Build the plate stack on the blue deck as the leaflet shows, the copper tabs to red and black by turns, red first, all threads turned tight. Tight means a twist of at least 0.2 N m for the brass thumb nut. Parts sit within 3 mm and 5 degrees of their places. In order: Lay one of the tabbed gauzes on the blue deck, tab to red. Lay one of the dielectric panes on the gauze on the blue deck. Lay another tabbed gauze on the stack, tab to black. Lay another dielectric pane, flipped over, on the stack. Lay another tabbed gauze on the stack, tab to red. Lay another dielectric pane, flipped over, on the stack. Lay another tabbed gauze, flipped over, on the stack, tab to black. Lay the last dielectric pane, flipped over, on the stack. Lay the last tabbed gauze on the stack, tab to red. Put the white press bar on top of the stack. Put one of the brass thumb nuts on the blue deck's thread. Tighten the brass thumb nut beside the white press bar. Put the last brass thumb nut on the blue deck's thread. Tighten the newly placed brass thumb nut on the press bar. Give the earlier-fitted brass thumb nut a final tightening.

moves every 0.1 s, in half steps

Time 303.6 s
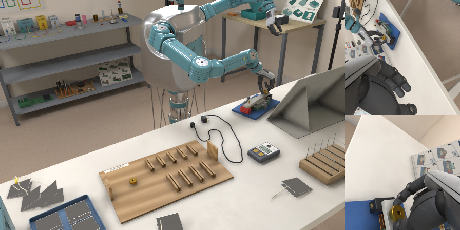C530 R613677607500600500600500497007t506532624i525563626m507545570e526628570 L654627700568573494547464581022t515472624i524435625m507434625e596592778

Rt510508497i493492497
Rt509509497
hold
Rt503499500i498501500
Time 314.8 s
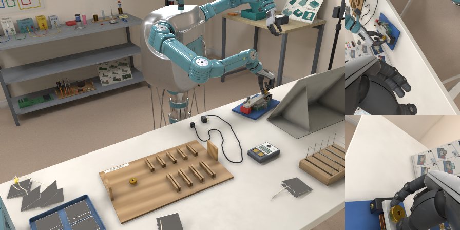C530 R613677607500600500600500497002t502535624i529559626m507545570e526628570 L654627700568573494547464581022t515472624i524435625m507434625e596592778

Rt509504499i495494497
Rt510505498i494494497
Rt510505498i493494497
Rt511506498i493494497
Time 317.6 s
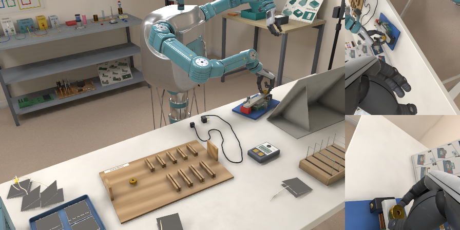C530 R613677607500600499600500497011t515529624i516565626m507545570e526628570 L654627700568573494547464581022t515472624i524435625m507434625e596592778

Rt502496500i499504500
Rt500496499i500504499
Rt493498499i506502499
Rt486502500i512498500
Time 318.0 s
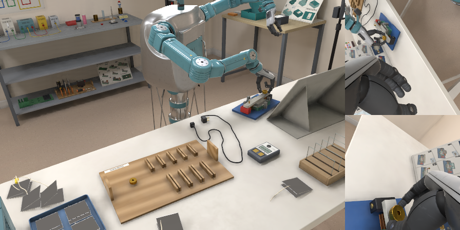C530 R613677607500600499600500497017t515525624i517568625m507545570e526628570 L654627700568573494547464581022t515472624i524435625m507434625e596592778

Rt484506500i515494500
Rt489508500i511492500
Rt497509500i503492499
Rt504510499i496491498
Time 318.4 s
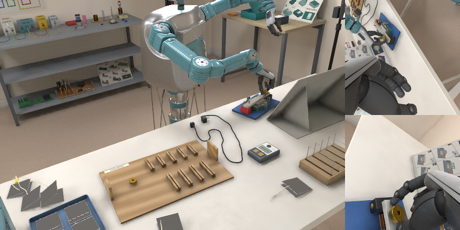C530 R613677607500600499600500497006t500532624i531561625m507545570e526628570 L654627700568573494547464581022t515472624i524435625m507434625e596592778

Rt508510499i494490498
Rt508506500i495493498
Rt508505500
Rt509505499i495494497
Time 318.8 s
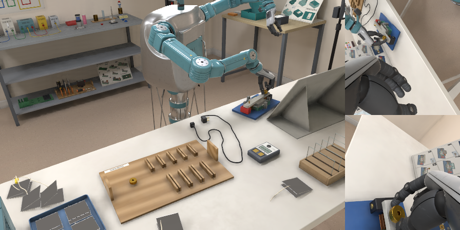C530 R613677607500600500600500497003t503534624i528560625m507545570e526628570 L654627700568573494547464581022t515472624i524435625m507434625e596592778

Rt510505498i494494497
Rt511505498i493494497
Rt511506498i492493497
Rt511507498i493492498
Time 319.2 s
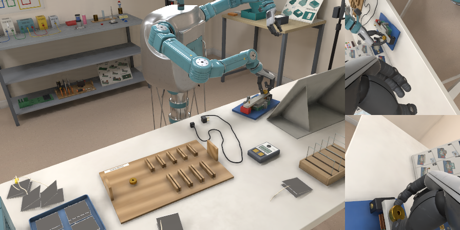C530 R613677607500600499600500497009t509530624i522564625m507545570e526628570 L654627700568573494547464581022t515472624i524435625m507434625e596592778

Rt510509498i495491498
Rt508510497
Rt503500499i498500499
Rt502496499i499504499
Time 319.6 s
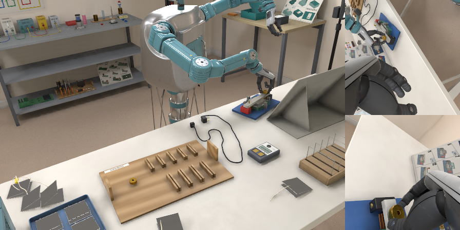C530 R613677607500600499600500497012t516528624i515565626m507545570e526628570 L654627700568573494547464581022t515472624i524435625m507434625e596592778

hold
Rt496497500i503503500
Rt489501500i510499500
Rt484505500i515495500
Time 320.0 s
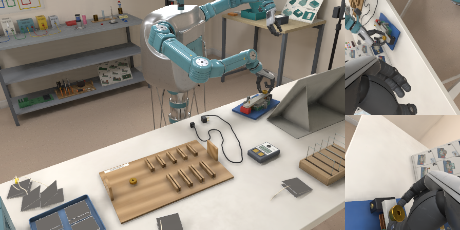C530 R613677607500600499600500497017t513525624i519569625m507545570e526628570 L654627700568573494547464581022t515472624i524435625m507434625e596592778

Rt485508500i513493500
Rt493508500i506492500
Rt502509500i499491499
Rt508510499i495490498
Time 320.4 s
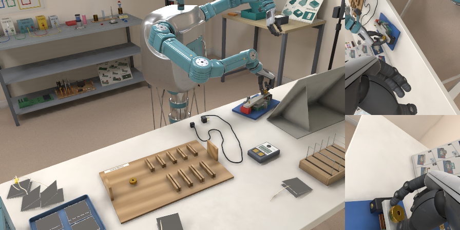C530 R613677607500600499600500497004t500534624i531560625m507545570e526628570 L654627700568573494547464581022t515472624i524435625m507434625e596592778

Rt509507500i495492498
Rt508505500i495494498
Rt508505499i494494497
Rt509505498i494494497
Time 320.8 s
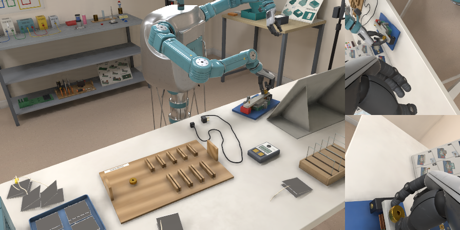C530 R613677607500600500600500497004t503534625i528560625m507545570e526628570 L654627700568573494547464581022t515472624i524435625m507434625e596592778

Rt510505498i493494497
Rt511506498i493493497
Rt511507498i493493498
Rt510508497i494492497
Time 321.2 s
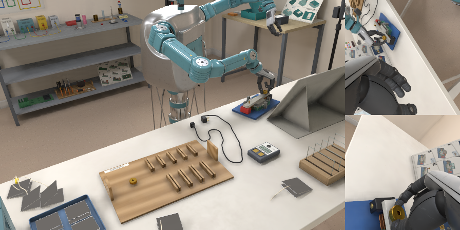C530 R613677607500600499600500497010t511529625i520564626m507545570e526628570 L654627700568573494547464581022t515472624i524435625m507434625e596592778

Rt508509497
Rt504500500i497500500
Rt503498500i499502500
Rt502496500i499504500
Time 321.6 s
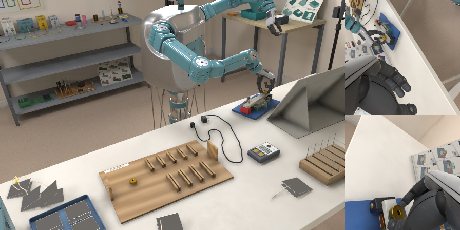C530 R613677607500600499600500497013t516527625i515566626m507545570e526628570 L654627700568573494547464581022t515472624i524435625m507434625e596592778

R500500500t499497500i502503500
Rt491499500i507501500
Rt485503500i513497500
Rt484507500i514493500
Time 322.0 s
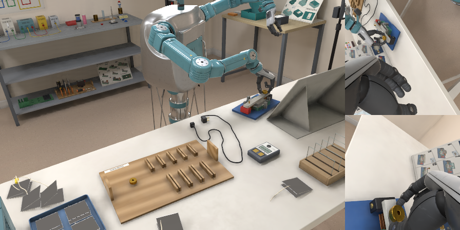C530 R613677607500600499600500497017t512525625i520568626m507545570e526628570 L654627700568573494547464581022t515472624i524435625m507434625e596592778

Rt490508499i509492499
Rt499509499i502492499
Rt506510499i496491498
Rt508510499i494490498
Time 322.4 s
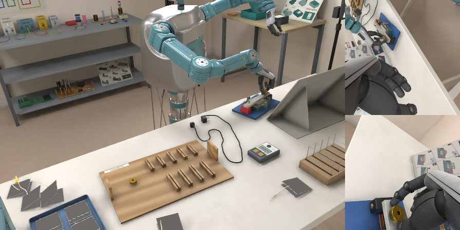C530 R613677607500600499600500497003t501535624i530560625m507545570e526628570 L654627700568573494547464581022t515472624i524435625m507434625e596592778

Rt508505500i495493498
Rt508505500
Rt509505499i494494497
Rt510505498i494494497
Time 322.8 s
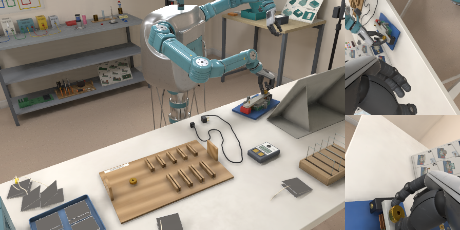C530 R613677607500600500600500497004t504533624i528561626m507545570e526628570 L654627700568573494547464581022t515472624i524435625m507434625e596592778

Rt511505498i493494497
Rt511506498i493493497
Rt511508498i493492498
Rt510509498
